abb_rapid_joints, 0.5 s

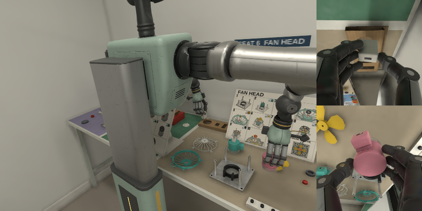R joints 90 96 -116 129 -69 -8 -83, 267 -408 120, -6 13 -99, -93 -38 1, 55, tips 0 -36 145, 23 30 146, 0 36 147, -23 31 147. L joints 89 24 -119 80 -44 12 -35, 590 86 89, 2 -30 -95, 100 -6 4, 32, tips 0 24 145, 23 -19 146, 0 -26 147, -23 -18 146. Torso joints 829. Base. Camera -481 -543 655, 66 65 -37, 66 -74 -12
T_ROB_R: MoveAbsJ [90.0,96.5,-115.9,129.1,-68.5,-7.8,-82.6], vmax, fine, tool0;
T_ROB_R: g_MoveTo 54.7;
T_ROB_R: Set_thumb [0.0,-35.9,145.0];
T_ROB_R: Set_index [23.0,30.4,146.2];
T_ROB_R: Set_middle [0.0,36.5,146.7];
T_ROB_R: Set_ring [-23.0,30.8,146.6];
T_ROB_L: MoveAbsJ [88.9,24.5,-119.3,80.0,-44.5,12.1,-34.5], vmax, fine, tool0;
T_ROB_L: g_MoveTo 32.1;
T_ROB_L: Set_thumb [0.0,23.7,144.9];
T_ROB_L: Set_index [23.0,-18.9,145.7];
T_ROB_L: Set_middle [0.0,-26.1,147.4];
T_ROB_L: Set_ring [-23.0,-18.4,145.8];
Set_torso [829.5];
Set_base [0.0,0.0,0.0];

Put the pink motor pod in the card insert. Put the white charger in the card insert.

T_ROB_R: MoveAbsJ [93.8,79.3,-111.3,131.9,-70.7,-7.1,-34.9], vmax, fine, tool0;
T_ROB_R: g_MoveTo 39.5;
T_ROB_R: Set_thumb [0.0,-31.1,144.1];
T_ROB_R: Set_index [23.0,30.3,146.1];
T_ROB_R: Set_middle [0.0,29.4,145.8];
T_ROB_R: Set_ring [-23.0,30.1,146.5];
T_ROB_L: MoveAbsJ [84.8,20.2,-114.8,83.5,-38.8,2.2,-25.2], vmax, fine, tool0;
T_ROB_L: g_MoveTo 17.9;
T_ROB_L: Set_thumb [0.0,23.2,145.1];
T_ROB_L: Set_index [23.0,-20.9,146.6];
T_ROB_L: Set_middle [0.0,-20.1,146.4];
T_ROB_L: Set_ring [-23.0,-21.8,146.3];
Set_base [0.1,0.0,0.0];
